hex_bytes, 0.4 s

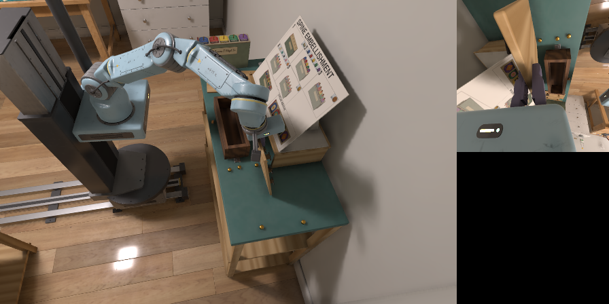R 113 620 446, 24 97 5, -95 24 -18, 7. Base. Camera 1670, 3 83 55, 100 -4 0

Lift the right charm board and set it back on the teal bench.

80292E8028277FF802FF1800800800
